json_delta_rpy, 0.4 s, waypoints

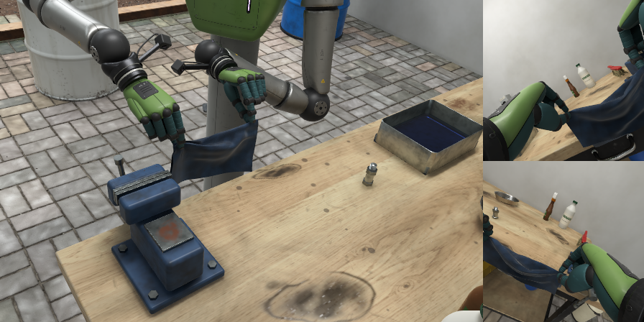R 578 70 1002, 2 39 -92, 56 76 33, 0, tips 16 40 123, 16 55 124, 6 45 63, -10 43 56, -22 42 51. L 430 177 1002, 50 56 -67, -39 -54 -74, 0, tips 16 -39 124, 17 -54 125, 7 -44 64, -10 -43 56, -22 -42 51. Camera 1224 361 1518, -77 -19 -62, -30 95 9

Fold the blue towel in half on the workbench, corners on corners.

{"right": {"position": {"x": 12.8, "y": 17.8, "z": -29.4}, "rotation": {"roll": -4.1, "pitch": -0.2, "yaw": -0.5}, "thumb": {"thumb_x": 1.0, "thumb_y": 13.0, "thumb_z": -5.0}, "index": {"index_x": 2.0, "index_y": -12.8, "index_z": -5.2}, "middle": {"middle_x": -0.1, "middle_y": 0.0, "middle_z": 0.8}, "ring": {"ring_x": -0.1, "ring_y": 0.2, "ring_z": -0.2}, "little": {"little_x": 0.3, "little_y": 0.0, "little_z": 0.0}}, "left": {"position": {"x": 13.1, "y": 17.4, "z": -29.7}, "rotation": {"roll": -1.6, "pitch": 1.1, "yaw": 0.1}, "thumb": {"thumb_x": -0.1, "thumb_y": -5.9, "thumb_z": -2.0}, "index": {"index_x": 0.8, "index_y": 5.4, "index_z": -2.0}, "middle": {"middle_x": 0.0, "middle_y": 0.0, "middle_z": 0.1}, "ring": {"ring_x": -0.5, "ring_y": 0.6, "ring_z": 0.6}, "little": {"little_x": 0.4, "little_y": 0.0, "little_z": 0.2}}}
